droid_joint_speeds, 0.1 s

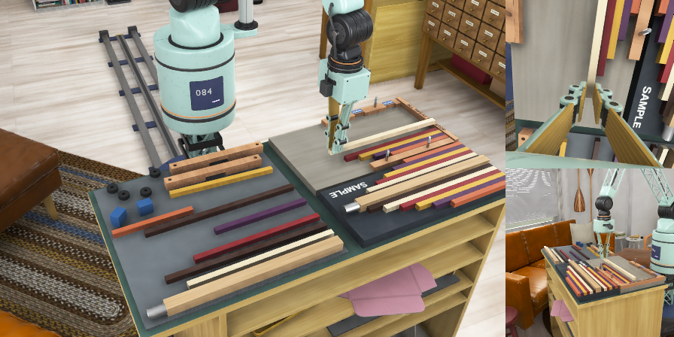R joints -17 39 114 -1 27 -76, 695 205 83, 0 -1 -100, 100 8 0, 14. Torso joints 100. Camera 1735 -456 927, -74 29 -61, 37 93 0

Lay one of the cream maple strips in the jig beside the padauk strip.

[0.00, 0.09, -0.01, 0.04, -0.05, -0.03, 0.95, 0.000]
